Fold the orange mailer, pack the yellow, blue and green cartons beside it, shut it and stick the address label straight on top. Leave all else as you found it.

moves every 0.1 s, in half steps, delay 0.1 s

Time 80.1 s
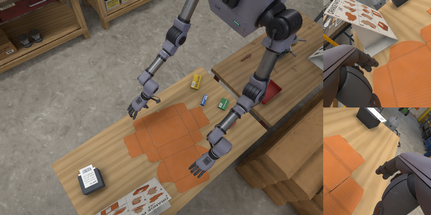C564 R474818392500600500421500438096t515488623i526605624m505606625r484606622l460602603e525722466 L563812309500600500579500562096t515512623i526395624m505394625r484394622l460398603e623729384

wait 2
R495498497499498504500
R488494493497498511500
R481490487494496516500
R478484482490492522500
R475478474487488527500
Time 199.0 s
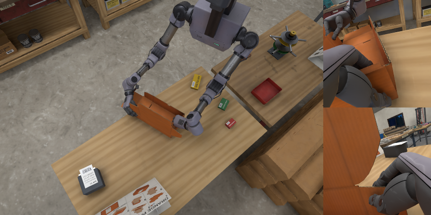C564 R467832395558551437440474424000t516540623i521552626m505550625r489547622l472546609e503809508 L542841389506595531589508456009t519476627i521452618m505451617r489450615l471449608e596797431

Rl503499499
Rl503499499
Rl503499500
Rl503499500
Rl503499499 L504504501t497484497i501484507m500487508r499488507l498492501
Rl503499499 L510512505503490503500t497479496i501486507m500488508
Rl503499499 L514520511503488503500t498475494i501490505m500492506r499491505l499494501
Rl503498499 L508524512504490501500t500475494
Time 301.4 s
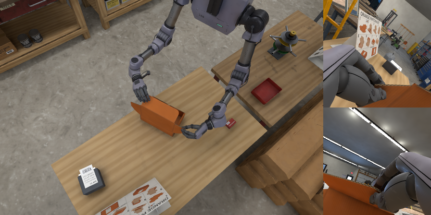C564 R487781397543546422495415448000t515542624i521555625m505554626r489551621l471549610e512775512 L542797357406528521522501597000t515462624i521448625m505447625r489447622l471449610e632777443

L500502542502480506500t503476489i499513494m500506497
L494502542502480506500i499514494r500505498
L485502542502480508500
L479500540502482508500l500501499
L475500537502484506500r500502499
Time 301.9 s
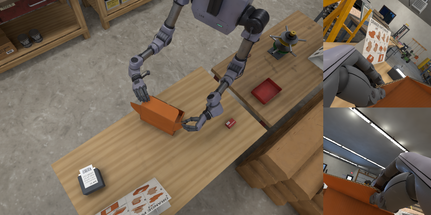C564 R487781398543546422495415448000t515542624i521555625m505553626r489551621l471549610e511775513 L541797366403523505505500600000t515461624i521447625m505448624r489450621l471451610e629781458

L473500535500488506500
L469502534500494506500i499515494r500500501
L465502529502498506500r500501500
Rt507541474i498478489m500487493r500496498 L468500524
L472500519t501474489r500503499
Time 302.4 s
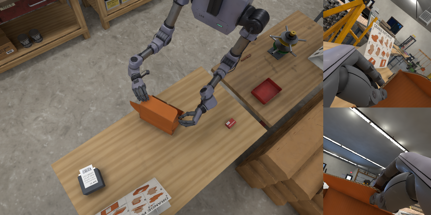C564 R485781399542546422495415447000t514542624i521554625m505553625r489551621l471549610e511775514 L536797372402520493493501600006t517464625i521443627m505443625r489450621l472452609e619781473

hold
hold
hold
L498502499502512499500t500485495i499510496m500506498r500502499
L511502486501514498500t500499500i500501500m500501500r500499500
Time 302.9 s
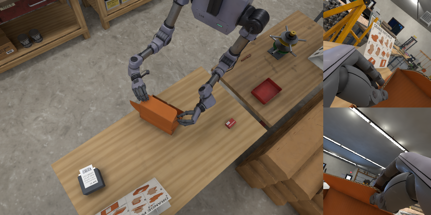C564 R485781399542546422495415447000t514542624i521555625m505553625r489551620l471549610e511775514 L536797373402520493493501600007t517465625i521442627m505442626r489450622l472452609e619781473

L516502476501518498500t500501500i500499500m500499500l500499500
L517502472501520496500t500502500i500498500m500498500
L519498471501520496500i500498500m500497500r500498500l500498500
L524496474501516496500t500502500i500498500m500497500l500498500
L538492480499510496500t500505500i501495500m500495500r500495500l499495500
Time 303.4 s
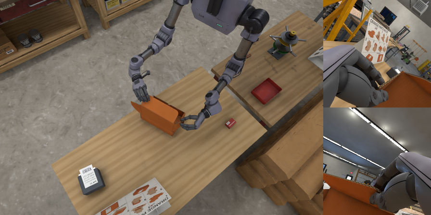C564 R487781398543546422495415448000t515542624i521555625m505554625r489551621l471549610e512775513 L541797367403523507507500600011t517466625i522440627m505440626r489448622l471451609e627781461

L550490487t499507500i501492499m500493500r499489500l498489501
L556490483502498499500t498508500i501491499m500491500r499487500l497486501
L552492472502494499500t498509500i501491499m500490500r499485500l497484501
L537500449502486499500t499510499i501491499m500489499r499490500l498488500
L515512433502478499500t499511499i501490499m500489499r499488500l497486500
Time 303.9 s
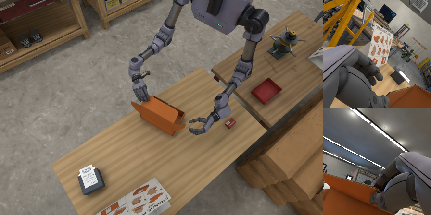C564 R487781398543546422495415448000t515542624i521555625m505554625r489551621l471549610e512775513 L554795360403524506506499600032t516476625i523429626m505429626r487432622l468434610e641779454

L474522447502484499500t500512500i501490500m500488500r499487500l497486500
L447530470t500510500i501491500m500490500r499488500
L457520488t500506500m500495500r499492500l498493500
L485508498499498498500m500499500l499496499
hold
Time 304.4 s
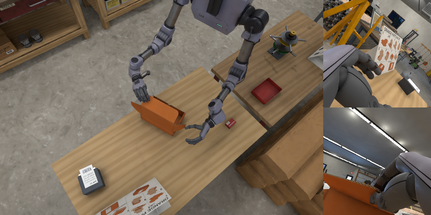C564 R487781397543545422495415448000t515543624i521555625m505554625r489551621l471549610e512775512 L547799350403525497497499600060t515490624i524416625m505415625r486416622l464416610e629779448

hold
hold
hold
L486500502504502499500
L473500508506504498500
L471500521503506497500
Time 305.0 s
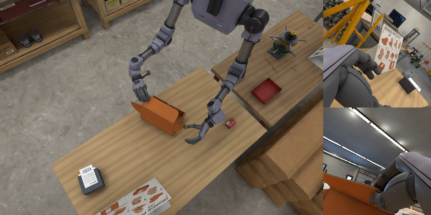C564 R487781397543545422495415448000t515542624i521555625m505554625r489551621l471549610e512775513 L545800350403526499498497600060t515491624i524416625m505415625r486416622l464415609e628779449

L475500535502510499500
L475500541500518500500
L472500538500524500500
L469500528501530502500
L465500521501534502500t499503500
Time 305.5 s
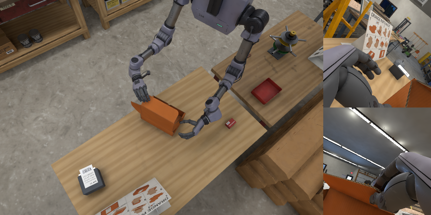C564 R487781398543546422495415448000t515543624i521555625m505554625r489551621l471549610e512775513 L536800361405526517517496599057t515488624i524416625m505416625r486415622l464415609e625779448

L463500517501536502500t499504500
L463500515502536501500t500505500
L462500511502536499500
L461500510500534500500
L476498505500520500500
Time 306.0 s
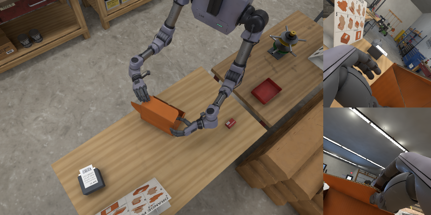C564 R487781397543545422495415448000t515543624i521555625m505554625r489551621l471549610e512775513 L527800365414524545546495589061t514492624i524416625m505416625r486415622l464415609e621775437

L492500502500506500500
Rt506540475 Lt501500501
hold
L499500502t501498500i500502500m500502500r500502500l501504500
L493498519t501496500i500505500m500505500r500505500l501507500
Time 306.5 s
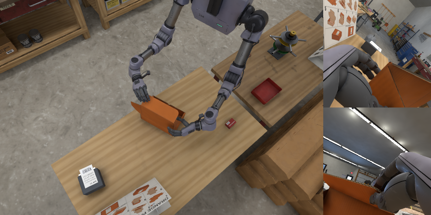C564 R487781397543545422495415448000t515542624i521555625m505554625r489551621l471549610e512775513 L525799366417524550551495586061t515492625i524416625m505416625r486416622l464416609e617773433

L488496531500498500500
L484498524t500502500i500505500m500505500r500505500l501507500
L483500511i500505500m500505500r500505500l501507500
L484498503i500505500m500505500r500505500l501506500
L487500500i500505500m500505500r500505500l500501500
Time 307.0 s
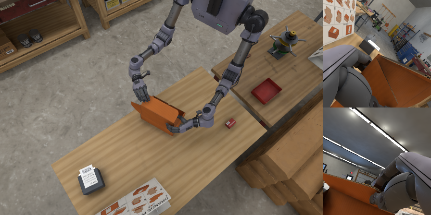C564 R487781397543546422495415448000t515542624i521555625m505554625r489551621l471549610e512775512 L521799371417524550550496586054t514493624i523424625m505424625r487424622l466426609e615774437

L488502502i500505500m500505500r500505500
L490502501i500505500m500505500r500506500
L489500499i500505500m500505500r500505500
L489500499i500505500m500505500r500506500
L491500498i500505500m500505500r500506500
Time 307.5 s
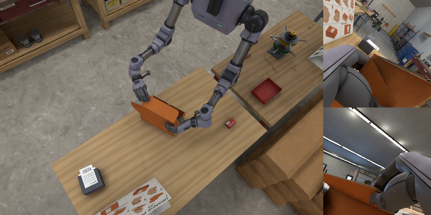C564 R487781397543546422495415448000t515542624i521555625m505554625r489551621l471549610e512775513 L518799370417524550550495586048t514494624i522431625m505431625r487431622l466426609e613774437

L494500495i500505500m500505500r501506500
L496500495i500505500m500505500r500501500
L494500495i500505500m500505500
L494502495i499505500m500505500
L496502495i499506500m500505500
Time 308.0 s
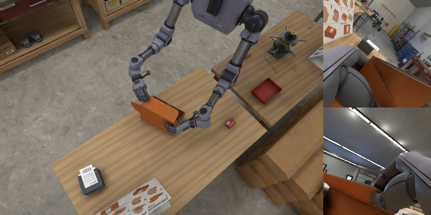C564 R487781397543546422495415448000t515542624i521555625m505554625r489551621l471549610e512775512 L517799369417524550550495586043t514495624i522438626m505438625r488434622l466426609e611773436

L496500495i499506500m500505500
L496500495i499506500m500505500
L497500497i500500499m500506500
Lm500506500
Lt501495500i500503499m500501499r500501500l500501500
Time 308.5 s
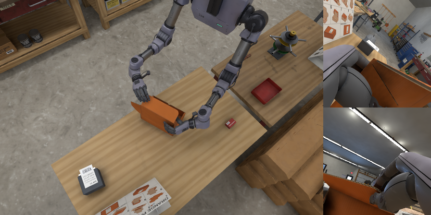C564 R487781397543545422495415448000t515542624i521555625m505554625r489551621l471549610e512775512 L516799368417524550550496586036t515495624i521443625m505445626r488434622l466426609e610772434

Lt501478499i499512497m500504497r500503499l500502500
Lt503461494i498520493m500508495r500505498l500503500
Lt504453487i498524488m500513493r500506498l500503500
Lt503468489i498521488m500508495l500503500
R498502501504500499500t503526488i499486494m500491496r500497499 L500500500t503469487i498527486m500514496l500503500
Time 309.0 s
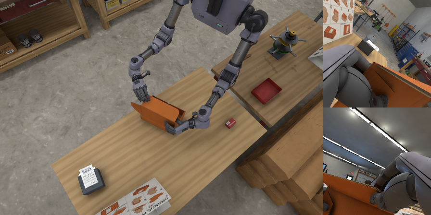C564 R487781397543545422495415448000t514543624i521555625m505554626r489552621l471549610e512775512 L516799368417524550550495586005t516472623i521452623m505451622r488440620l467429609e610772434

R495494504509500495500t500505498i500497499m500498499r500499500 Lr500502500
R492488507512500490500t500499500i500501500m500501500r500501500 Lt503468487r500502500l500502500
R488484508514500490500l500501500 Lt503465485m500512494l500502500
R486480508514502490500t500500499i500501500m500501500r500501500l500502500
R490480507514502490500t500500499r500502500 Lt504463484i498523486r500502500l500502500
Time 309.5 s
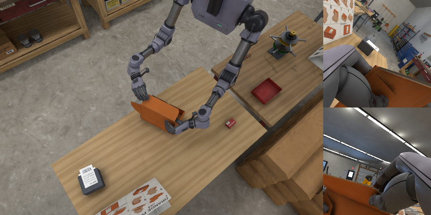C564 R485778399547550427489421439002t515540624i521557626m505555626r489553621l471550610e511775513 L516799368417524550550495586005t515475624i520455624m505454624r488443620l468432609e610772434

R486480510514500490500t500497499i500503499m500504499r500504500l499505500
R472478519514502490500t500491499i501508499m500507499r499508500l498508500
R457478525516502489500t500486500i501510500m500510500r499510500l497517501 Lt504464484m500512492r500502500l500502500
R452480527517502489500m500508500r499510501l498511500
R453486525516504485500t500494501
